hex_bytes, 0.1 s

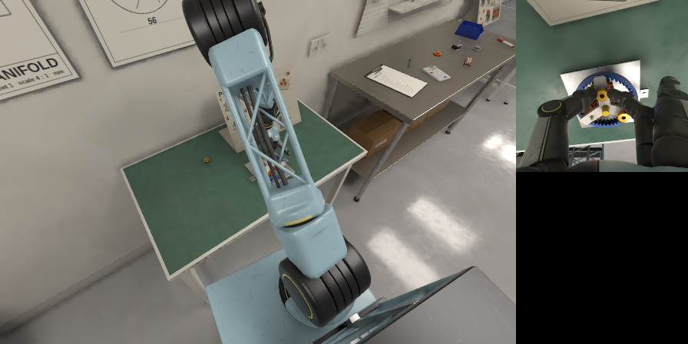R 28 803 715, -1 100 0, 93 1 37, 16, tips 0 -20 174, 30 106 172, 0 19 177, -30 107 171. Camera 867, 0 79 61, 100 0 0

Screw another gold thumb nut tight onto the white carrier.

7FD80A7F980A7F29B7FFF8008008008007F48008008008008008127F5
